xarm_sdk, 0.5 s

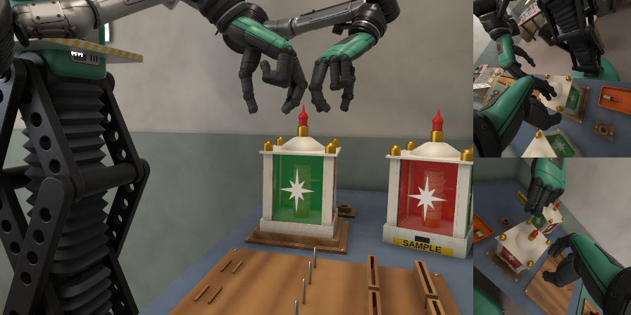R 379 0 1034, 0 0 -100, 97 24 0, 38, tips 14 21 125, 23 73 126, 7 74 126, -10 41 62, -22 39 58. L 469 154 1037, 2 0 -100, 70 71 1, 37, tips 15 -21 124, 24 -73 125, 6 -73 125, -10 -40 64, -22 -39 56. Base. Camera 523 -604 1028, -31 94 -13, 95 31 0
right.set_servo_cartesian([379.4, 0.4, 1034.2, 180.0, -0.1, 103.8])
right.set_gripper_position(333)
right.move_thumb(14.4, 20.7, 124.7)
right.move_index(23.5, 73.2, 125.5)
right.move_middle(6.6, 73.5, 125.6)
right.move_ring(-10.1, 40.8, 62.0)
right.move_little(-21.8, 39.0, 58.4)
left.set_servo_cartesian([469.3, 154.2, 1036.6, 179.2, 0.6, 135.5])
left.set_gripper_position(324)
left.move_thumb(14.9, -21.3, 124.1)
left.move_index(24.0, -73.1, 125.5)
left.move_middle(5.9, -72.8, 125.0)
left.move_ring(-9.9, -40.4, 64.2)
left.move_little(-21.6, -38.8, 56.3)
base.move(0.0, 0.0, 0.0)

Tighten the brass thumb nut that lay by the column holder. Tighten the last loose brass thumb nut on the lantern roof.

right.set_servo_cartesian([401.5, -63.5, 1092.6, 180.1, 0.6, 119.8])
right.set_gripper_position(642)
right.move_thumb(15.4, 2.7, 124.7)
right.move_index(23.5, 90.2, 125.5)
right.move_middle(6.6, 90.5, 125.6)
right.move_ring(-10.0, 40.7, 65.8)
right.move_little(-21.6, 38.8, 59.2)
left.set_servo_cartesian([462.1, 179.3, 1063.4, 179.4, 0.4, 135.5])
left.set_gripper_position(645)
left.move_thumb(14.9, -3.3, 124.1)
left.move_index(24.0, -90.1, 125.5)
left.move_middle(5.9, -91.2, 125.1)
left.move_ring(-9.9, -40.4, 66.2)
left.move_little(-21.4, -38.8, 59.5)
